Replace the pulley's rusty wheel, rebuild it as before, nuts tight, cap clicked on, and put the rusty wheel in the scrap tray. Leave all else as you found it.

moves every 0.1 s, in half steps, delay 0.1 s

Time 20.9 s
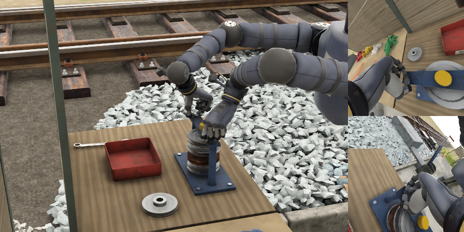C525 R519688655500600500571500571005t518532607i518559609m506545563r490542556l478542551e548626696 L531688609499600501571500571005t518468607i518440609m506455562r490458556l478458551e565607555

hold
R501504498502502501500t500510495i502490494 Lt500491496i502511494
R501504498502504501500t500502499i500498499 L501504498499504497500t500498499i500502499
R500504500500508500500t500499500i500501500 L501504498499508497500t500501500i500499500
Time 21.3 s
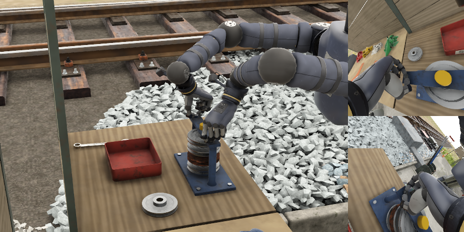C525 R519688655500600500571500570005t518532607i518559609m506545563r490542556l478542551e548626696 L531688609499600500571500571005t518468607i518440609m506455562r490458556l478458551e565607555

R500504500500520500500t500497500i500503500 L501504498498518499500t500503500i500497500
R500504500501550503500t500495501i500504500 L498504499500550500500t500505501i500496500
R498502499501582503500t499493500i499508499m500499502r500499501l500499501e501512520 L498502499501582498500t499507500i499492499m500501502r500501501l500501501e531492435
R499500497500596500500t499491500i499509499m500499506r500497503l500498504 L498498499500596500500t499508500i499491499m500501506r500503503
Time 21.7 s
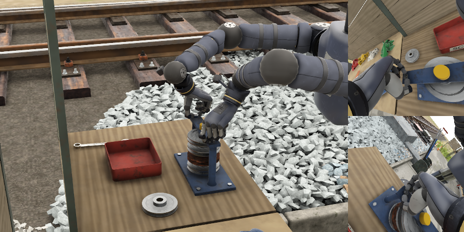C525 R519688655500600500583500555009t518529607i518562609m506545563r490542556l478542551e548628697 L531689609500600500583500555009t518471607i518438609m506455562r490458556l478458551e567606551

R499500497500598500500t499496499m500498507r500499506l500499503e504510549 L500498500500598500500t499504499m500500507r500501506l500501504e545500419
R497500501500598500500m500499507r500500505l501498503 L500498500500600500500i500497500m500500506r500501505l501501503e549498427
R497498503500596500500m500500506r500499503l501499504 L499498502500598500500m500500506l501501506
R499500502499582502500r500500502l501499504 L499498502502584501500m500501505r500500502e533494461
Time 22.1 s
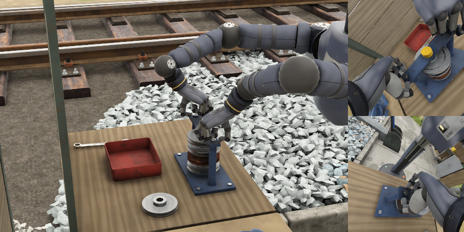C525 R518689655500600501599500485020t517522607i517571608m506543570r490540562l478540555e549630706 L530689609501600500599499485020t517477606i517429608m506456569r490460561l478460554e576605535

R499500502499568502500r500500502l500501503 L499500502502568501500r500500502l501501504e520476489
R500500500498562499500r500500502l500500502 L498500499502560501500r500500502l500500502
R499500502498554499500r500500502e518496551 L498498499500554500500r500500502e505484504
R499500502500546500500 L497496501500548500500r500500502l500500501
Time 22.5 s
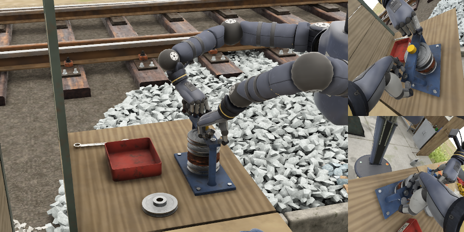C525 R518688655500600500576500435020t517523607i517571608m506544574r490540564l479539559e553631721 L530689609500600500576499435019t517477606i517429608m506457574r490460564l479461559e581601532

R498500499499544502500 L497498501502544501500e499540482
R498500499499542502500 L499500502502542501500e500570468
R500498500500544500500 L503502499500546500500
R499498502500554500500e526484543 L503500499500558500500
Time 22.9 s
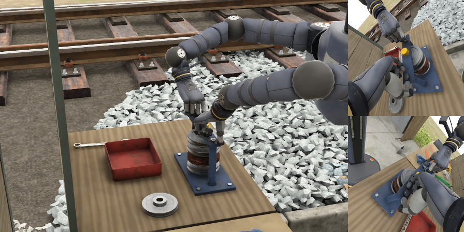C525 R518689655500600500549500413020t517523606i517571608m506544574r490540565l479539560e556630730 L530688610500600500550500414019t517477606i517429608m506457574r490460566l478461560e581608528

R500500504500564500500 L501500503500566500500
R501500503500572500500 L500500504500572500500
R499500502500578500500e528460537 L501500503500578500500e469542529
R499500502499580502500e523438522 L502500501502580501500
